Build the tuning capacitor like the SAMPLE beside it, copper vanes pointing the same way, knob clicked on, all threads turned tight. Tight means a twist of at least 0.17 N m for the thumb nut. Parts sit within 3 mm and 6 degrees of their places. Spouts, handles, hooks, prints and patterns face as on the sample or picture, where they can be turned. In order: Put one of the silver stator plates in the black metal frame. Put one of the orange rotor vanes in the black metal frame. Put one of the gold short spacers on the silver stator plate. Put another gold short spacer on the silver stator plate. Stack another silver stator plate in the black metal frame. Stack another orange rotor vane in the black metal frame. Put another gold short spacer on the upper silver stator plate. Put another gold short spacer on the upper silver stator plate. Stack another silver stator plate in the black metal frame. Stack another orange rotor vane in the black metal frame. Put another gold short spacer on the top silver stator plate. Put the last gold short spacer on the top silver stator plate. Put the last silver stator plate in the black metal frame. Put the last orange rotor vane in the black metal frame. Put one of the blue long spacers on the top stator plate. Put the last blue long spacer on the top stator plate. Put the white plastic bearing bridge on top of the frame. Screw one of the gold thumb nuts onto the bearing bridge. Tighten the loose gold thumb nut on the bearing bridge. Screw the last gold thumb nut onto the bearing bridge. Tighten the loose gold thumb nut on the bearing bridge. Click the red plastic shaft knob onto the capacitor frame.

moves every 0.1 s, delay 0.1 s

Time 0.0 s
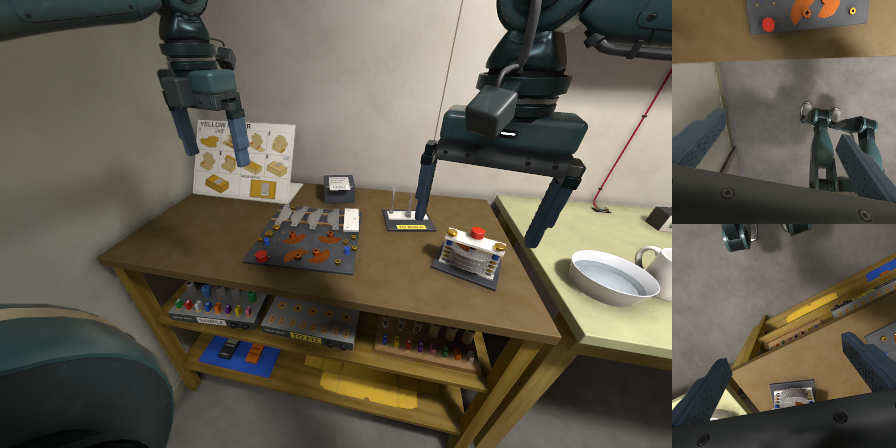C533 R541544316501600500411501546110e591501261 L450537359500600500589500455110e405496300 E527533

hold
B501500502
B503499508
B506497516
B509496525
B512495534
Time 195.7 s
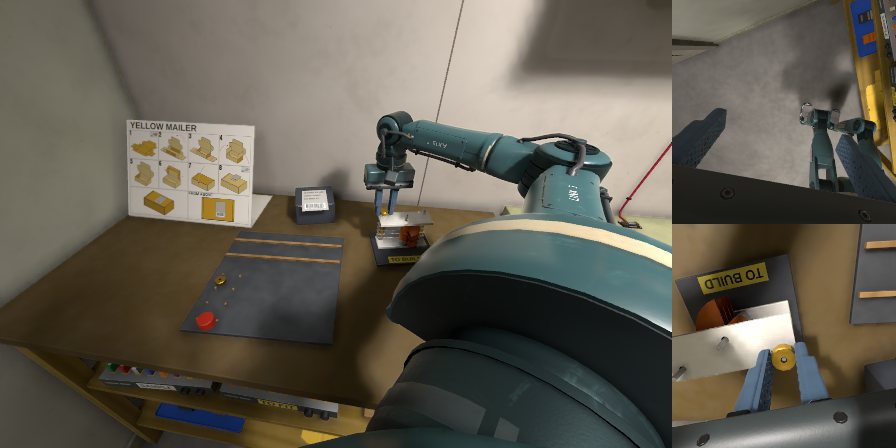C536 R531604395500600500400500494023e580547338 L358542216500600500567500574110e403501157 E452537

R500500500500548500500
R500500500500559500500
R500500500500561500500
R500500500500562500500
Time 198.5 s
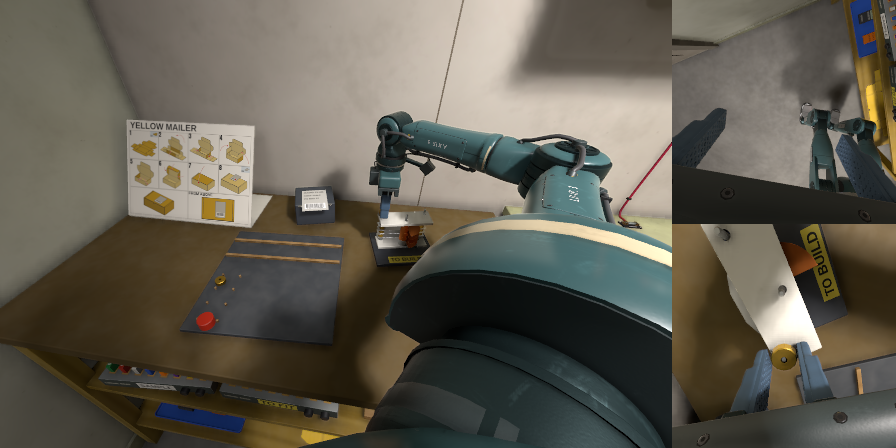C536 R531604395500600500488500401033e580547338 L358542216500600500567500574110e403501157 E452537

R500501500500452500500
R500500500500440500500
R500500500500439500500
R500500500500438500500
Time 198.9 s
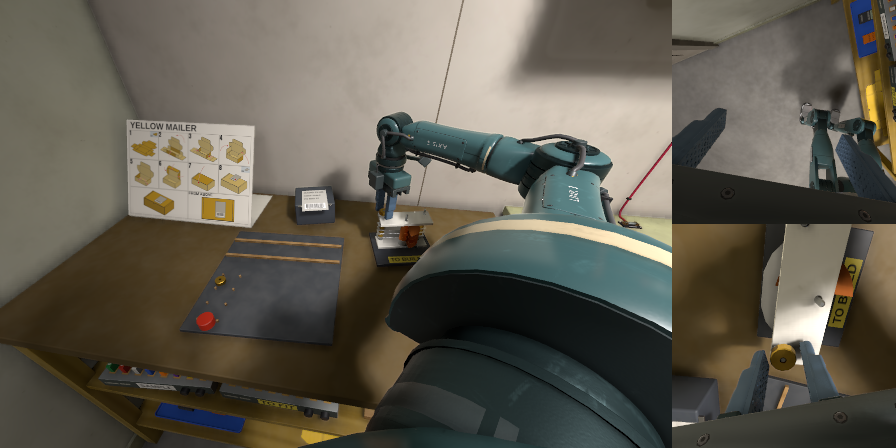C536 R531604395500600500560500420033e580547338 L358542216500600500567500574110e403501157 E452537

R500500500500438500500
R500500500500437500500
R500500500500438500500
R500500501500438500500
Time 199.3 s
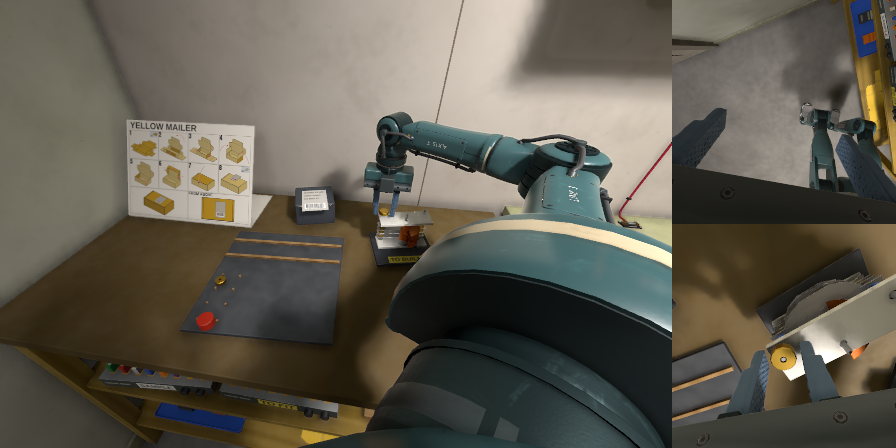C536 R531604395500600500600500498033e580547338 L358542216500600500567500574110e403501157 E452537

R500500501500438500500
R500500500500438501500
R500500500500438501500
R500499500500438500500
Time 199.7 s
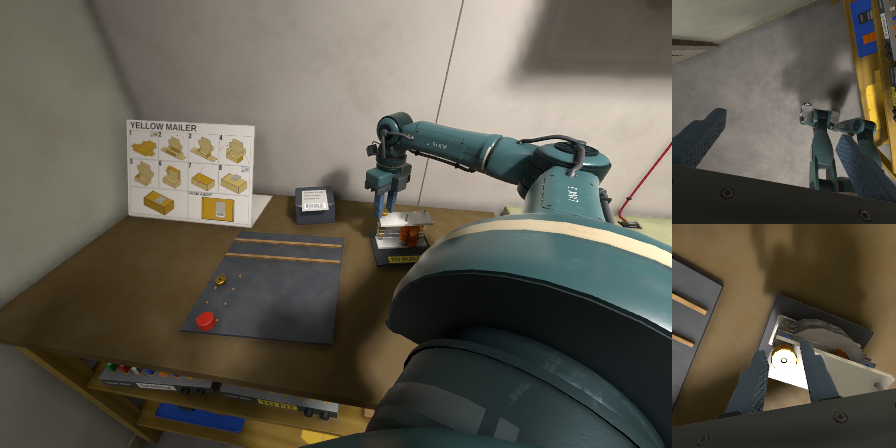C536 R531604395500600500564500577033e580547338 L358542216500600500567500574110e403501157 E452537

R500500500500438500500
R500500500500438500500
R500500500500438500500
R500500500500438500500
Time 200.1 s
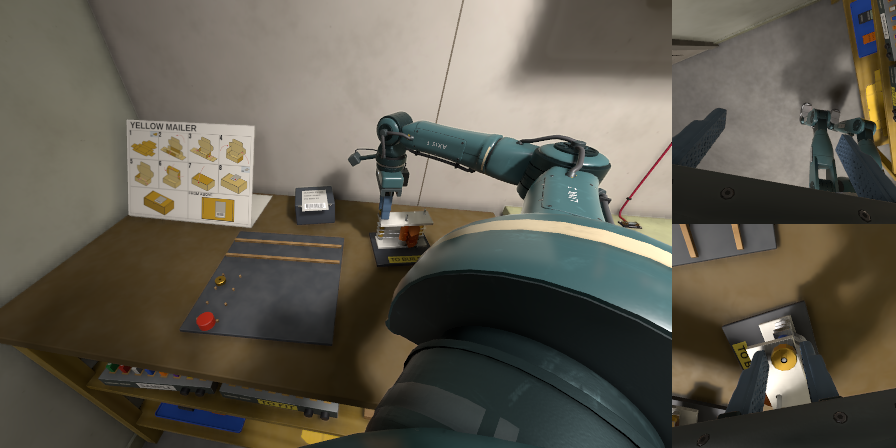C536 R531604395501600500480501598033e580548338 L358542216500600500567500574110e403501157 E452537

R500500500500438501500
R500500500500438501500
R500500500500438500500
R500500500500438500500
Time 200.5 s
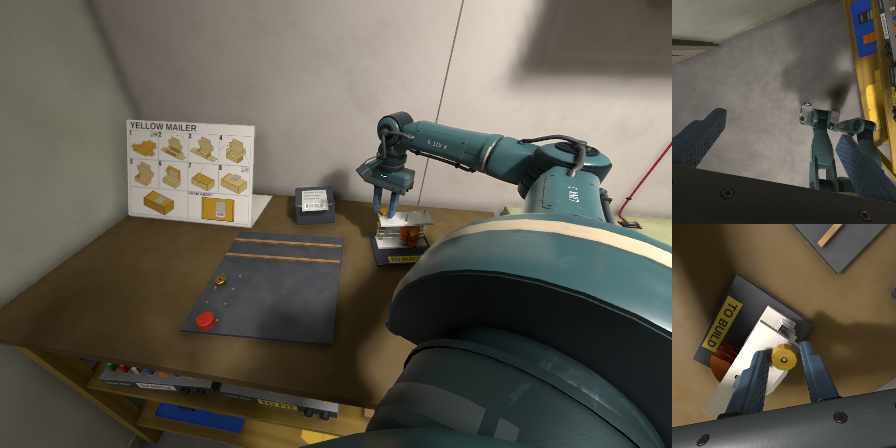C536 R531604395500600500411500546033e580548338 L358542216500600500567500574110e403501157 E452537

R500500500500442500481
R500500500500463500500
R500500500500486500500
R500500500500497500500
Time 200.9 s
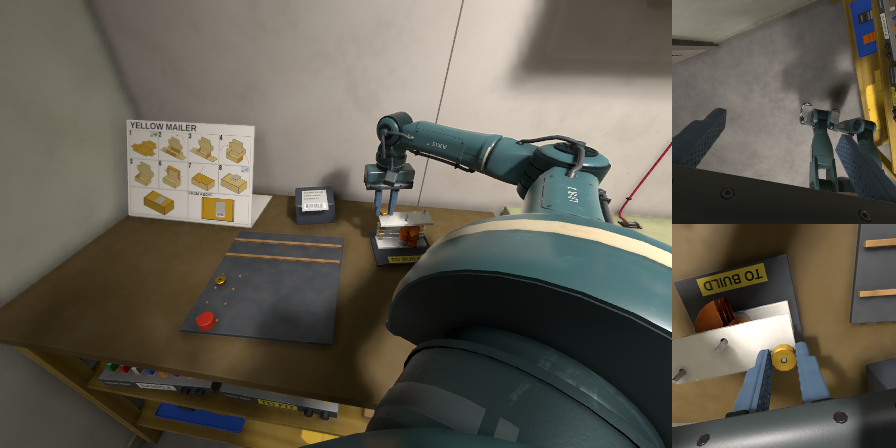C536 R531604395500600499400500492023e580548338 L358542216500600500567500574110e403501157 E452537

R500500500500504500500
R500500500500525500500
R500500500500548500500
R500500500500559500500
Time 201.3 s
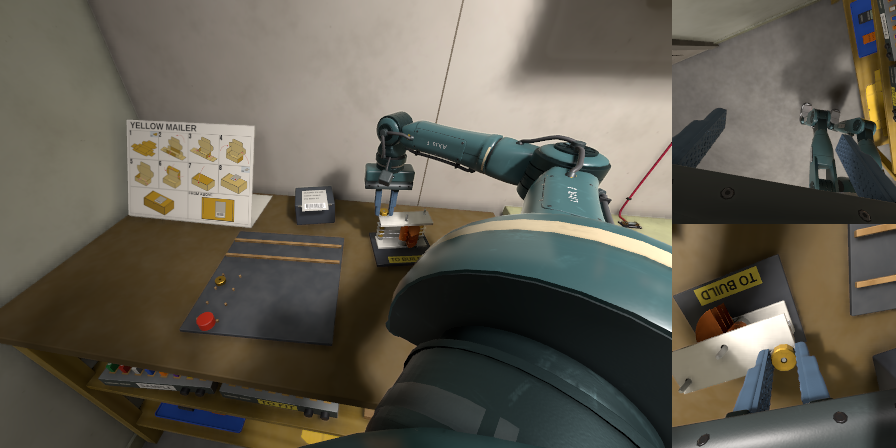C536 R531604395500600500403500526023e580548338 L358542216500600500567500574110e403501157 E452537

R500500500500562500500
R500500500500562500500
R500500500500562500500
R500500500500562499500
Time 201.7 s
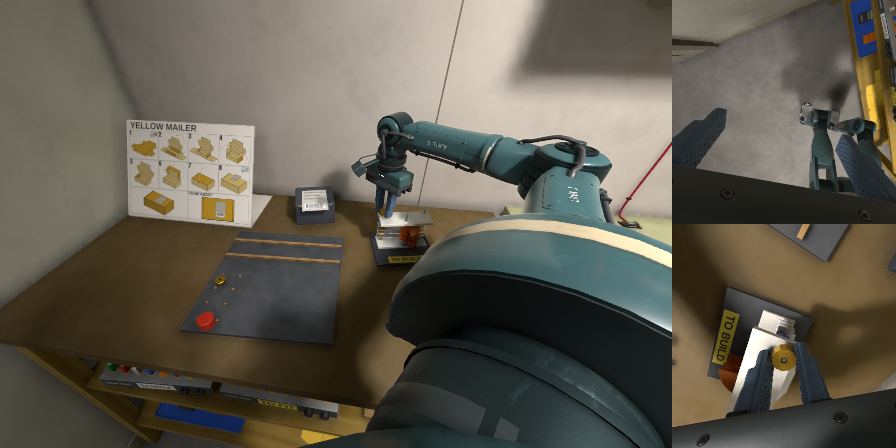C536 R531604395500600500459500591023e580548338 L358542216500600500567500574110e403501157 E452537

R500500500499562500500
R500500500499563500500
R500500500499563500500
R500500500499562500500
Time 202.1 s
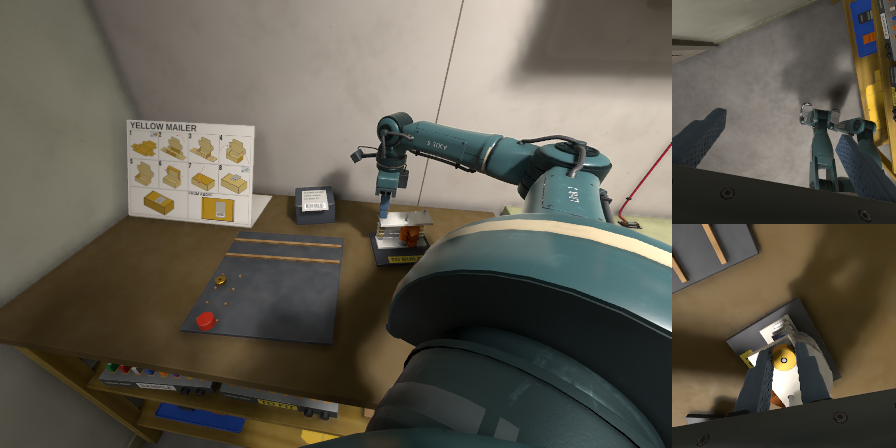C536 R531604395500600500547500588023e580548338 L358542216500600500567500574110e403501157 E452537

R500500500499562500500
R500500499499562500500
R500500499499562500500
R500500499499562500500
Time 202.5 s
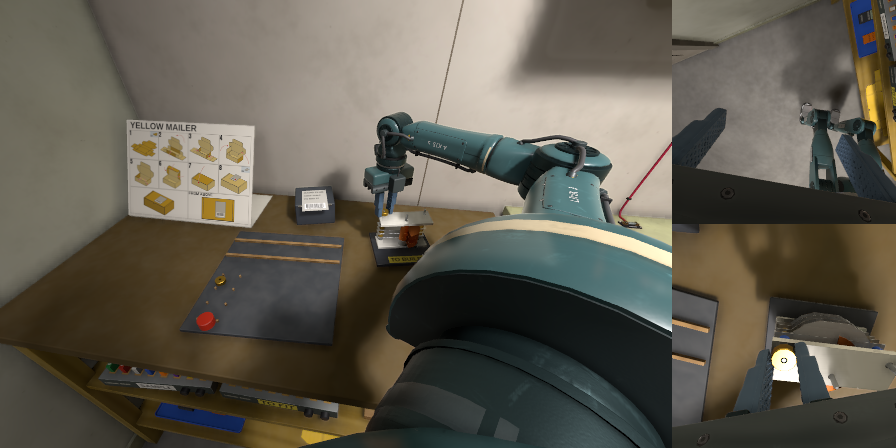C536 R531604395500600500598500519023e580548338 L358542216500600500567500574110e403501157 E452537

R500500499499562500500
R500500499499562500500
R500500499499562500500
R500500500499562500500
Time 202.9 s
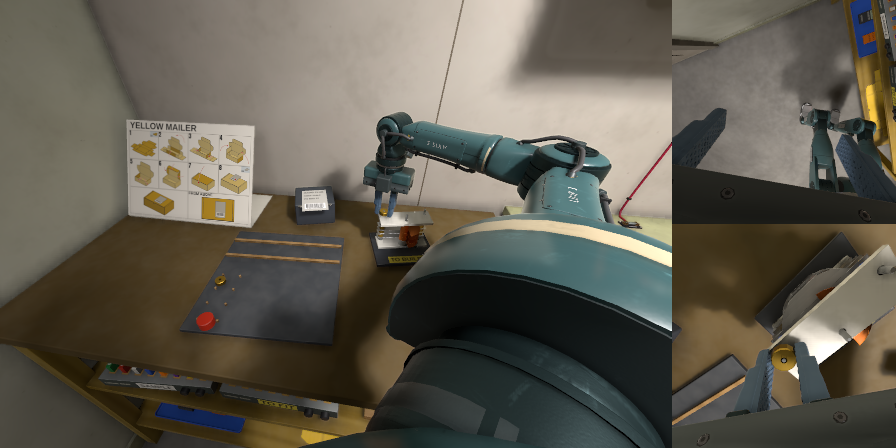C536 R531604395501600500576500435023e580548338 L358542216500600500567500574110e403501157 E452537

R500500500499562500500
R500500500500563500500
R500500500500558500500
R500500500500537500500
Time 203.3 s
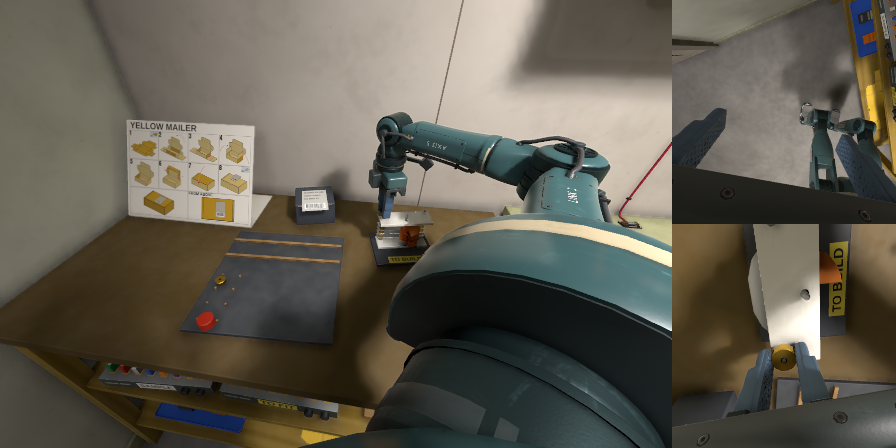C536 R531604395501600500499500400023e580548338 L358542216500600500567500574110e403501157 E452537

R500500500500515500500
hold
hold
R500500499500500500510
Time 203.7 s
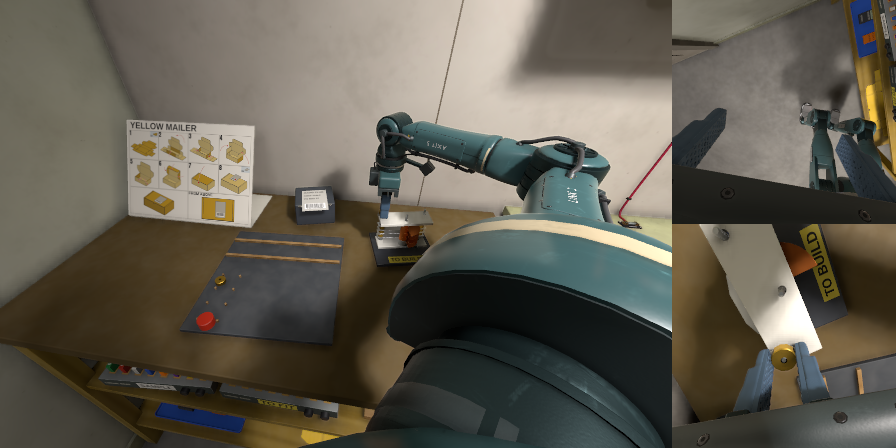C536 R531604395501600500485500401023e580548338 L358542216500600500567500574110e403501157 E452537

R500501499500496500509
R500501500500475500500
R500500500500452500500
R500500500500441501500
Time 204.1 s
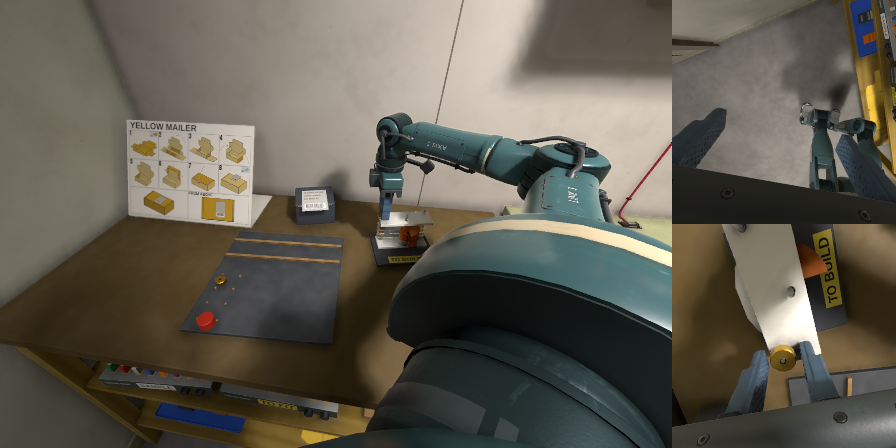C536 R531605395500600500520500402032e580548338 L358542216500600500567500574110e403501157 E452537

R500500500500439501500
R501500500500438500500
R500500500500437500500
R500500500500437500500
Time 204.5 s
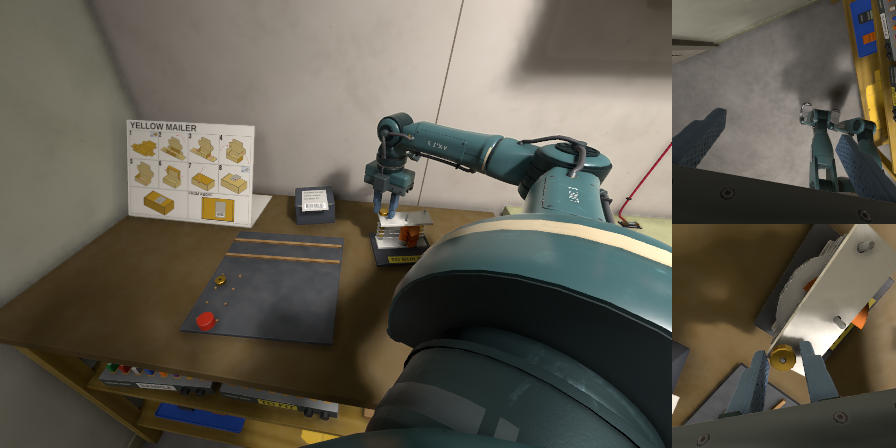C536 R531604395500600499589500454032e580548338 L358542216500600500567500574110e403501157 E452537

R500500500500438500500
R500500500500439500500
R500500500500438501500
R500500500500438501500
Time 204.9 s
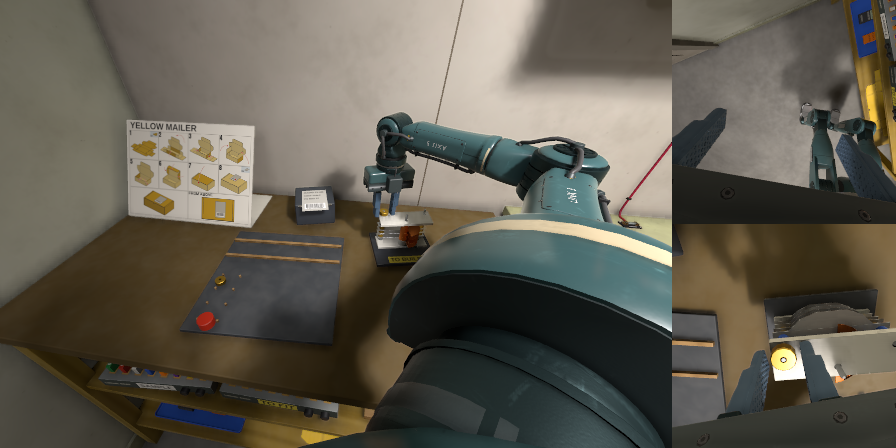C536 R531605395500600499591500541032e580548338 L358542216500600500567500574110e403501157 E452537

R500499501501438500500
R500500500501438500500
R500500500500438500500
R500500500500438500500
